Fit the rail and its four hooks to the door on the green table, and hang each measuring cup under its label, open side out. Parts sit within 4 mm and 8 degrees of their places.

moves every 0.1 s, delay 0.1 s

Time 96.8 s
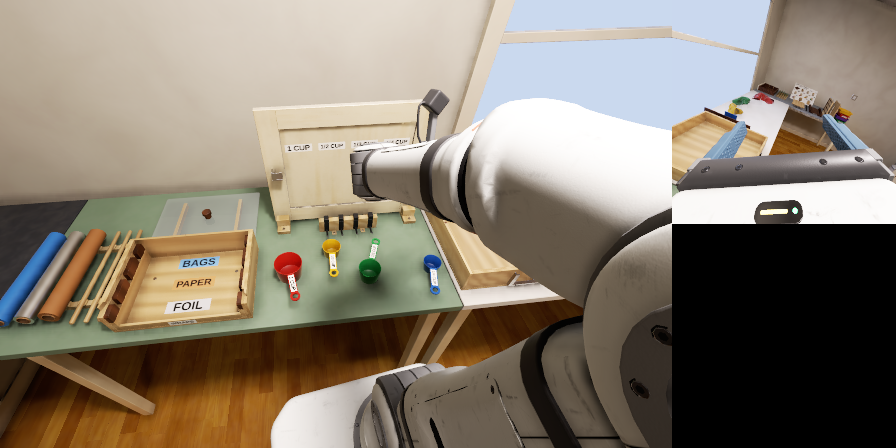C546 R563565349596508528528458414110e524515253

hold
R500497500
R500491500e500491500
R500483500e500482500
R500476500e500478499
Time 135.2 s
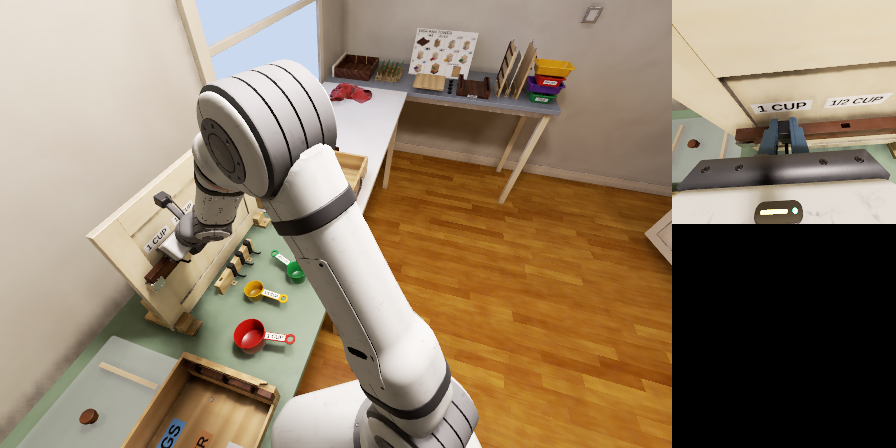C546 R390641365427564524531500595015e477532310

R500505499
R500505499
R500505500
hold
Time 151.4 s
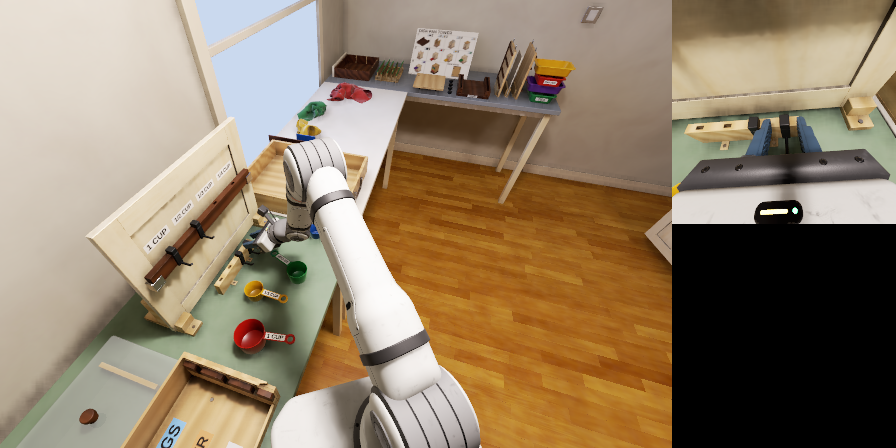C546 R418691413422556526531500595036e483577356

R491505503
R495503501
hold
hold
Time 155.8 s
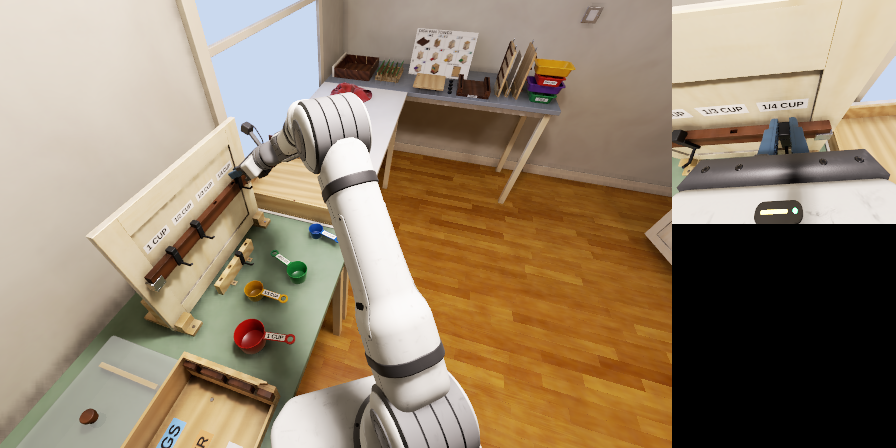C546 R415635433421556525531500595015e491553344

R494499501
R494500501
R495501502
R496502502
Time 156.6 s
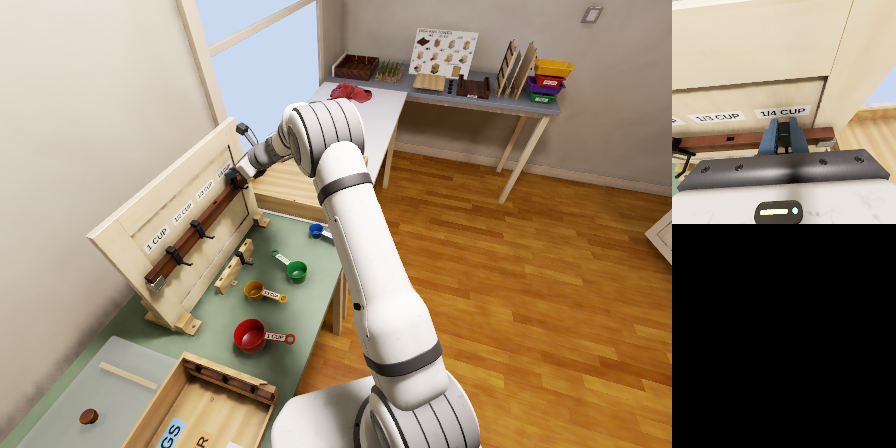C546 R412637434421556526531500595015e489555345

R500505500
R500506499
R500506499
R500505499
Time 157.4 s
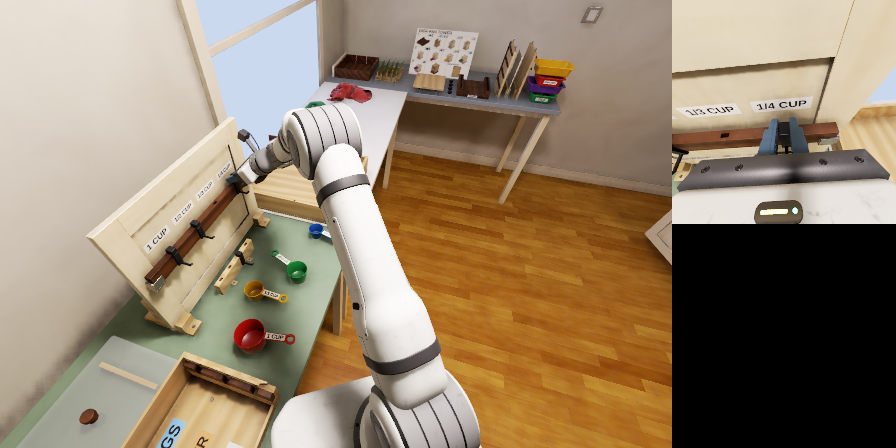C546 R411642434421556526531500595015e488557347

R501505499
R501505499
R501504500
R500500500500500500500
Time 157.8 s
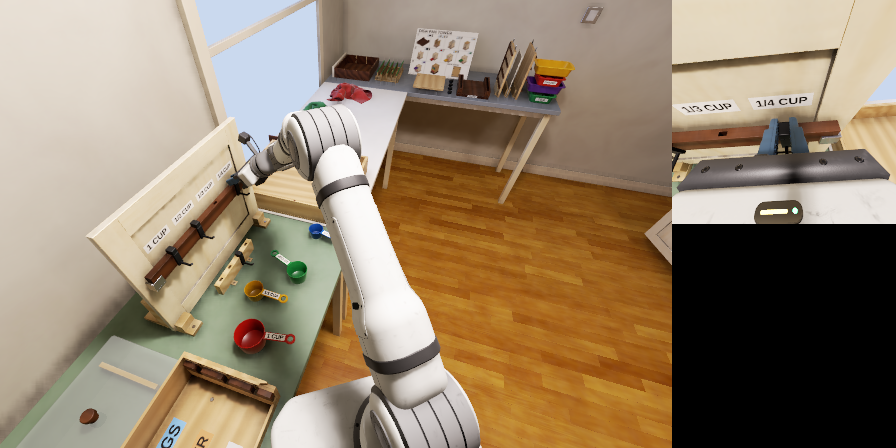C546 R411643434421556526531500595015e488558348

hold
hold
hold
hold
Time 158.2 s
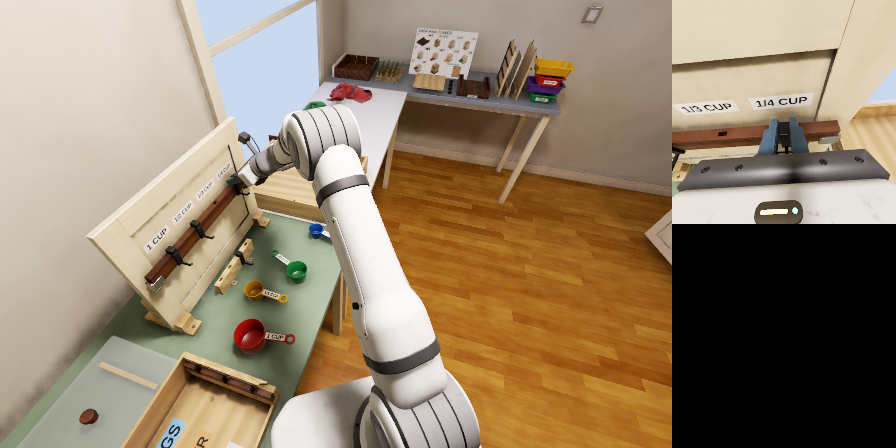C546 R411643434421556526531500595015e488558347

hold
R501500500499500499521
hold
hold
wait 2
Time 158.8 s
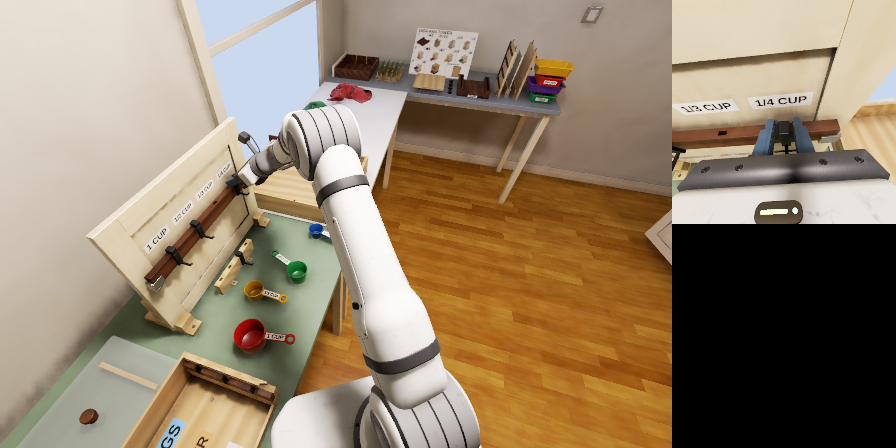C546 R412643434422557525531501595034e488558347

hold
hold
R502499499
R507498497
R519497494
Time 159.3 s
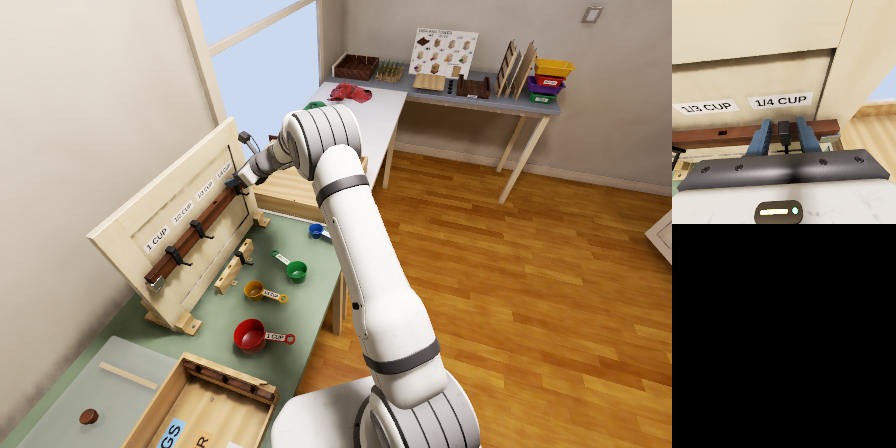C546 R412643434422557525531500595036e489557347

R531498490
R539503485
R540510480
R527522474
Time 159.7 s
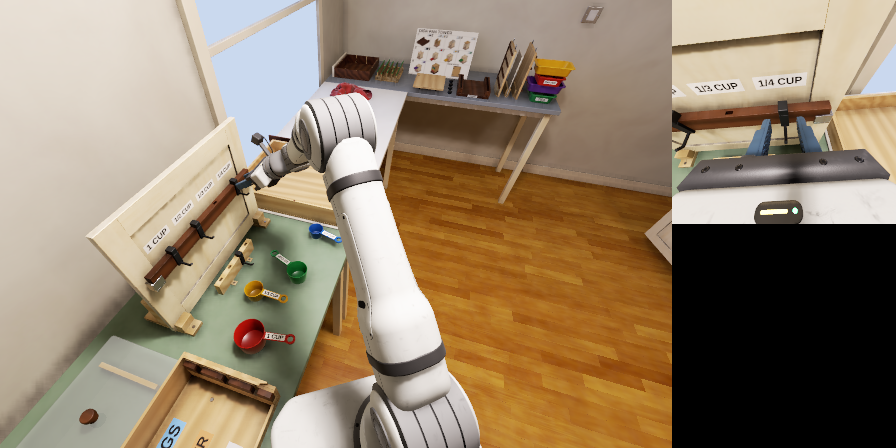C546 R425643429422556526531500595036e496550344

R511533470
R495541467500500499500
R487545464499500498500
R484548463
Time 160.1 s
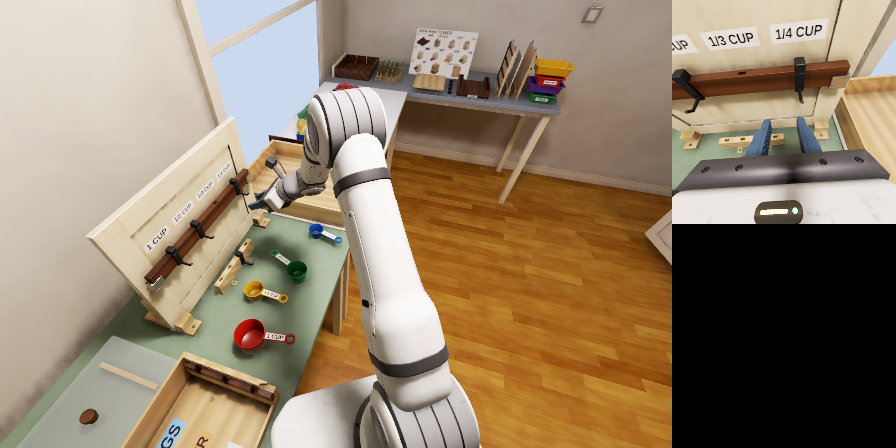C546 R429657415422557526531500595036e493552345

R483548464499500498500
R483546471
R484542478500500499500
R485536488
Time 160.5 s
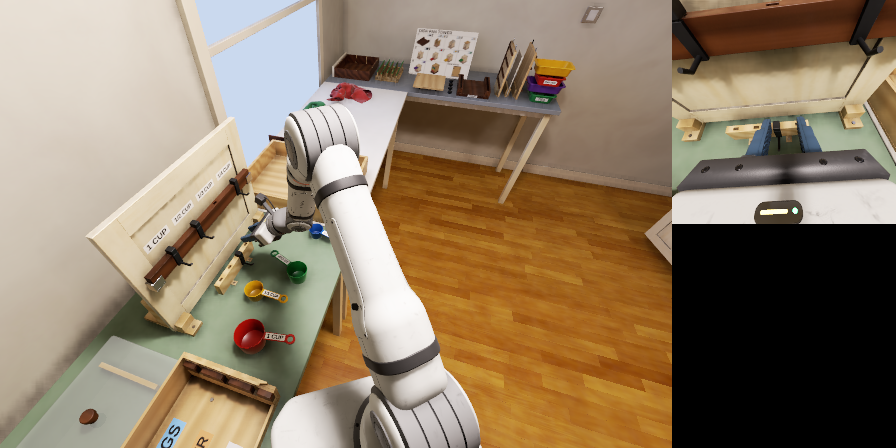C546 R422677402423559525531501595036e484561348

R487529496
R491519501
R495510501
hold
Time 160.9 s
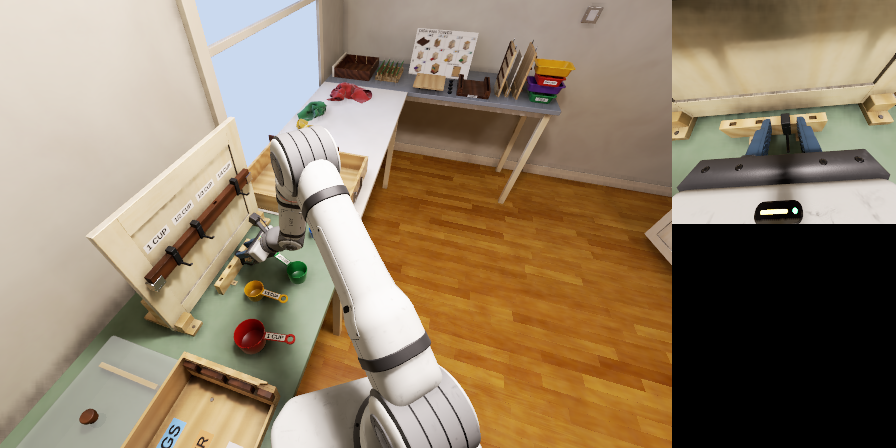C546 R417689400424559525531501595036e479569350

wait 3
R500500500
hold
hold
R499501500
R498502501
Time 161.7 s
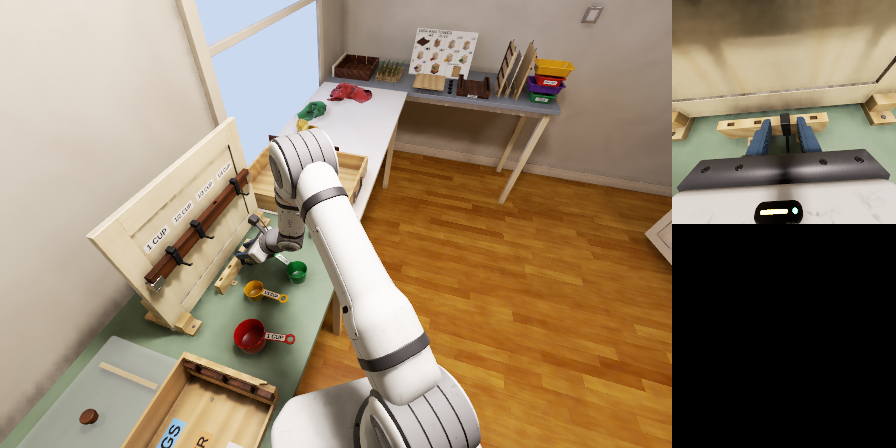C546 R417689400424559525531501595036e479569351

R494505502
R490508504
R488509504
R489508504
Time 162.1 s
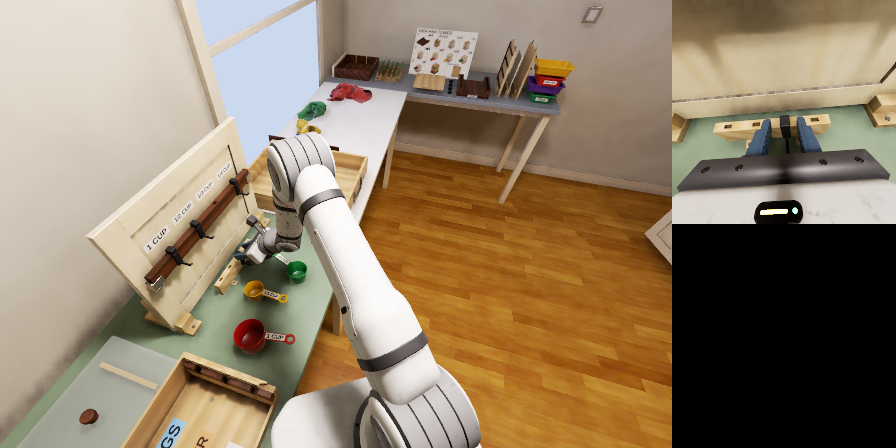C546 R414692401424560525531501595036e477573351

R493506503
R496503502
hold
hold
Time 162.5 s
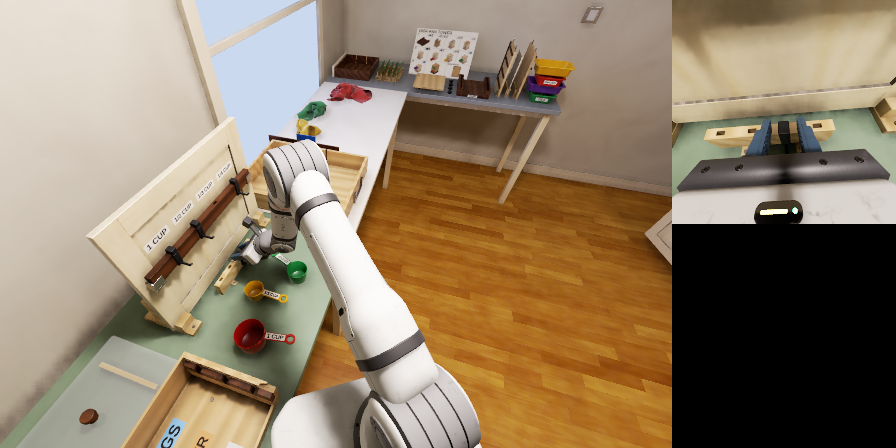C546 R411694402424559525531501595036e475575352

R500500499500500499464
hold
hold
hold
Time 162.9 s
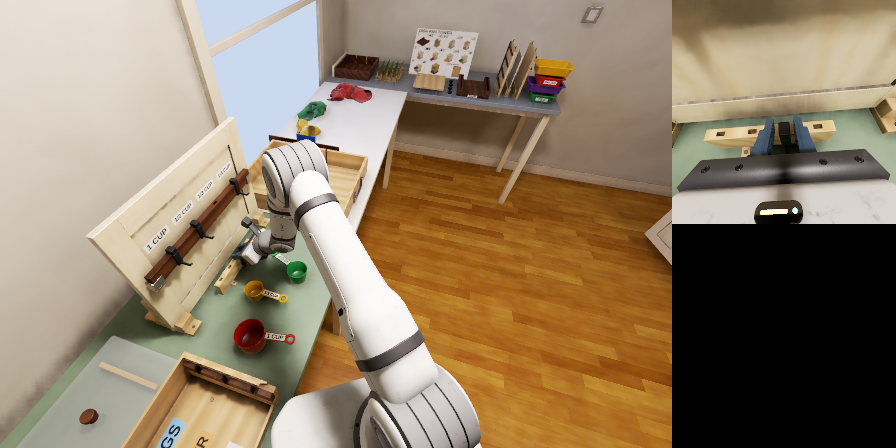C546 R411694402424560525531500595018e475575351

hold
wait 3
R500498500
R500495500
R500488500
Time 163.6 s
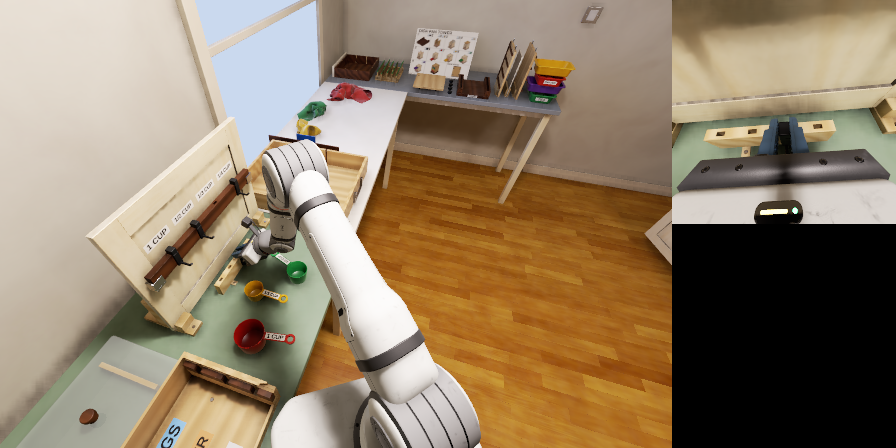C546 R411693402424560525531500595015e475574351

R500481501
R501471502
R501462503500500501500
R502452504
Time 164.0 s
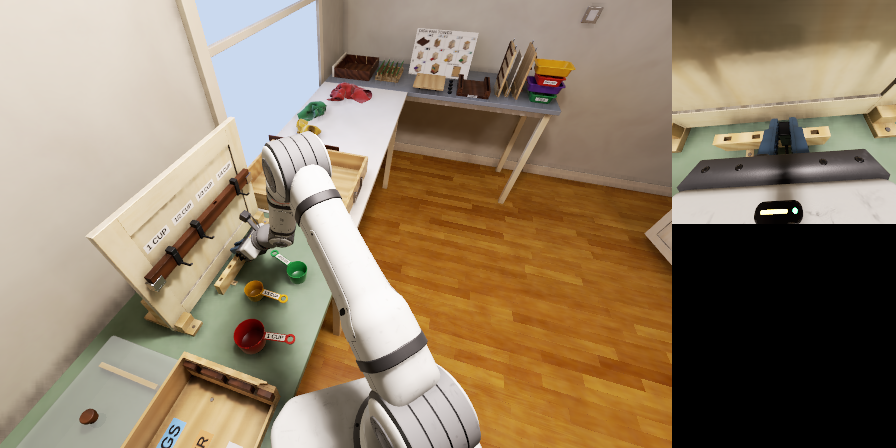C546 R411684403424560525531500595015e478565347

R503445506
R504440507
R504439507
R503441506
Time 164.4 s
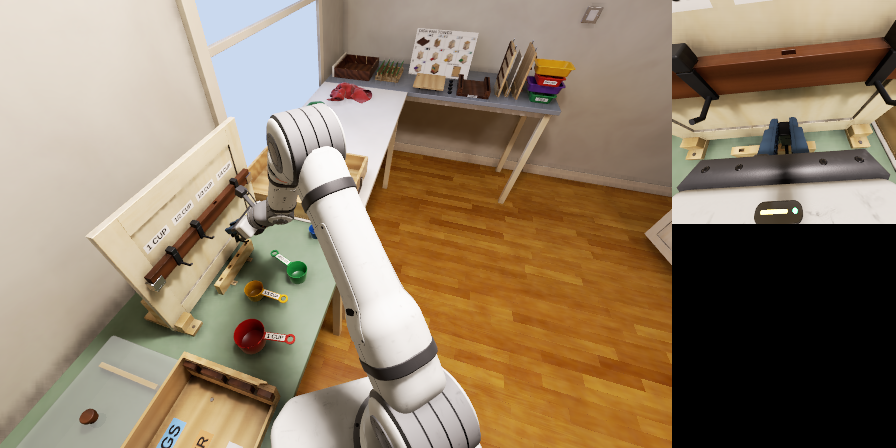C546 R412660406424559525532500595015e484550339

R502445506
R500456505
R499468503
R498481502
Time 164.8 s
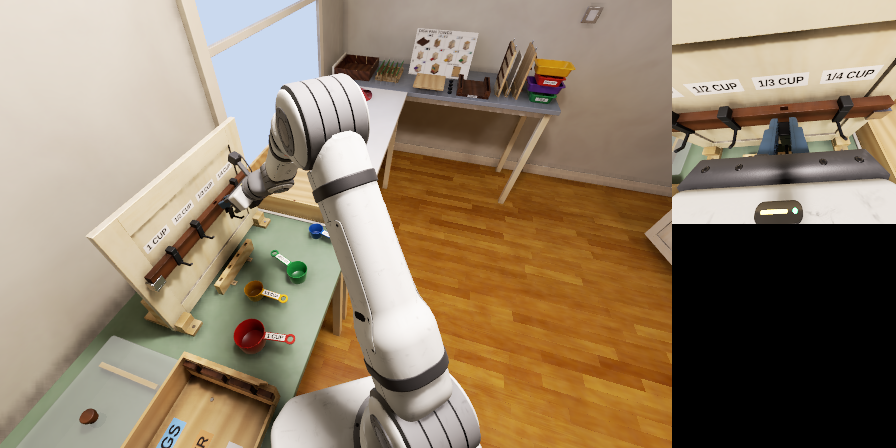C546 R413639408424559525531500595015e489541332

R498490501
R499496500
hold
R500500500
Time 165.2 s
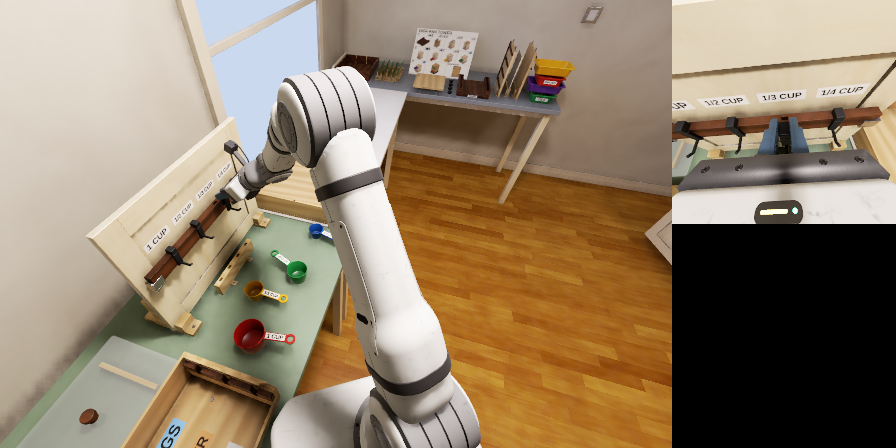C546 R412635408424559525532500595015e489540330

hold
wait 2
R499500500
R497500501
R495500501
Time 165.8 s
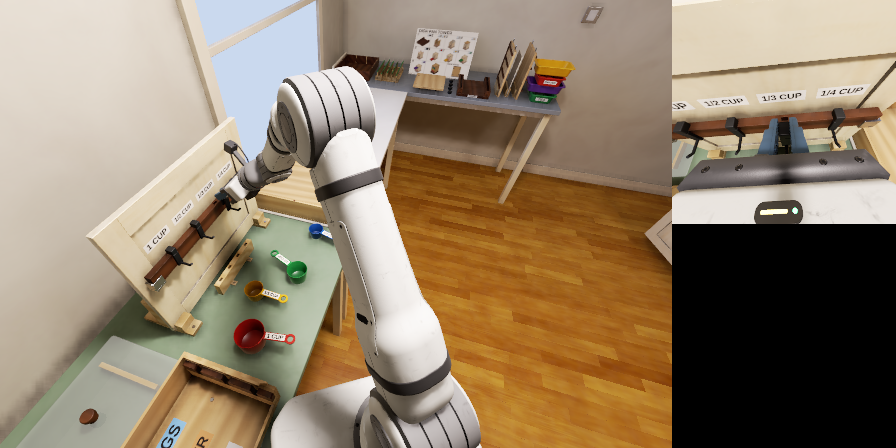C546 R411635409424559525532500595015e489540331

R494500501
R494499501
R494499502
R494500502
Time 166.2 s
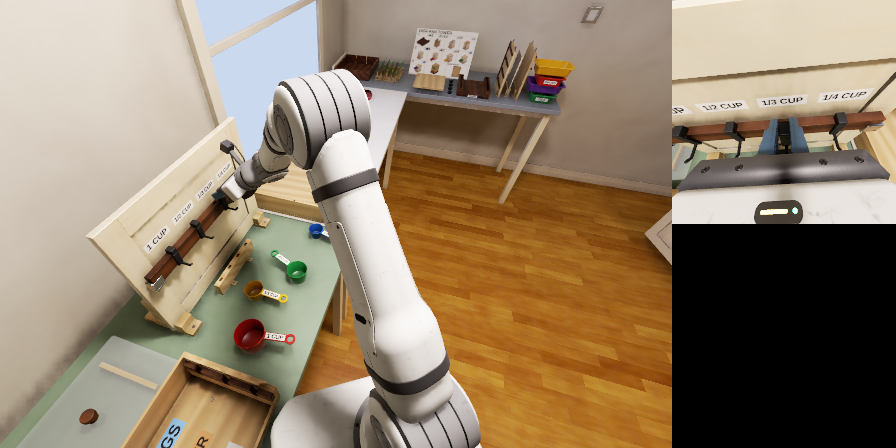C546 R409635409424559525532500595015e488541331

R494500501
R495500501
R495500502
R495500502
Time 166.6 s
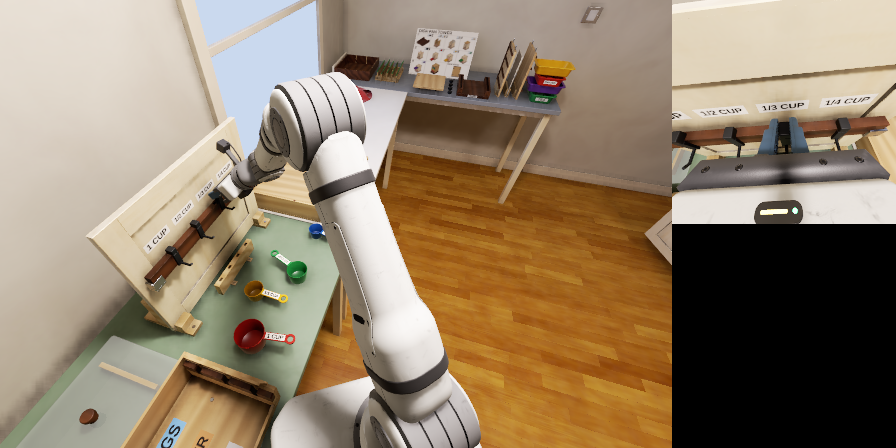C546 R407636410424559525531500595015e486542332

R495501502
R495501501
R496502501
R498502501
